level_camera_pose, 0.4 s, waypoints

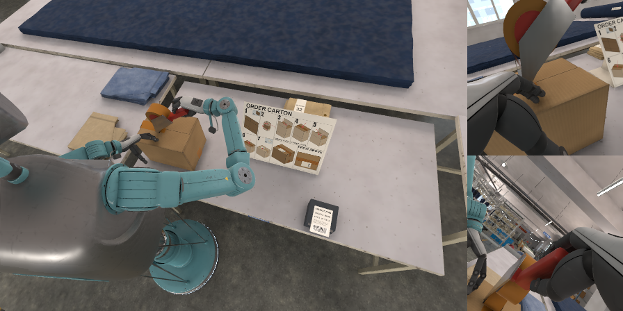R -303 711 621, -71 68 20, -64 -73 22, 16, tips 15 31 125, 23 62 125, 4 63 125. L -482 872 545, 51 86 -7, -31 10 -95, 96, tips 15 12 123, 22 -105 124, 3 -105 125. Base. Camera 1850, -9 87 49, 99 11 0
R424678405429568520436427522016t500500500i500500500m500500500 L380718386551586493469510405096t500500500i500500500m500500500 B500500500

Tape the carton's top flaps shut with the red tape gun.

R438678401432570519433429522001t500533485i497481492m501485493 L379720386549586491470507405096t499500500m496507501
